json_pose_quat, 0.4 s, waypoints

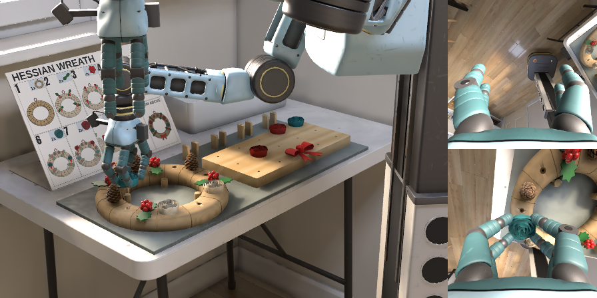R 477 -139 119, 0 -1 -100, -51 -86 1, 25, tips 19 -21 130, 19 20 130, -19 21 130, -19 -21 130. L 428 307 442, 0 0 -100, 0 -100 0, 112, tips 19 66 131, 19 -66 131, -19 -66 131, -19 66 131. Base. Camera 341 1297 754, -4 -93 -37, -100 5 -1
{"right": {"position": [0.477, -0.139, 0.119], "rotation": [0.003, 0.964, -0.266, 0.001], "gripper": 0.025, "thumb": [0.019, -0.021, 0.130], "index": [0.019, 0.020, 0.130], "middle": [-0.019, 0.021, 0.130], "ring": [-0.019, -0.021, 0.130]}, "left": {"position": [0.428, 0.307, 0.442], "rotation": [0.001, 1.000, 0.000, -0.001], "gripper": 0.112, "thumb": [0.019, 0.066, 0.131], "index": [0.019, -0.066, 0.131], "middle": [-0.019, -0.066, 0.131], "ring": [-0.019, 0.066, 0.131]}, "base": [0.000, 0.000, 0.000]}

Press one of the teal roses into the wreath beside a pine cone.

{"right": {"position": [0.482, -0.144, 0.094], "rotation": [0.000, 0.964, -0.265, 0.000], "gripper": 0.009, "thumb": [0.018, -0.004, 0.123], "index": [0.021, -0.008, 0.117], "middle": [-0.017, -0.009, 0.115], "ring": [-0.017, 0.009, 0.116]}, "left": {"position": [0.428, 0.306, 0.442]}}
